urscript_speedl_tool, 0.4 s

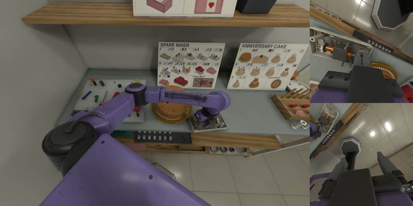R 424 249 13, 0 100 0, 86 0 -52, 94. L 245 563 257, 0 100 0, -97 0 -23, 7. Base. Head 31 55. Camera 623, 0 82 57, 100 0 0

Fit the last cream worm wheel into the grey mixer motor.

speedl(in_tool([0.000, 0.000, 0.000, 0.00, 0.00, 0.00]), a=5) # right
rq_move(0) # right
speedl(in_tool([0.000, 0.000, 0.019, 0.00, 0.00, 0.00]), a=5) # left
rq_move(254) # left
set_base([0.000, 0.000, 0.000])
set_head([0.00, 0.00])
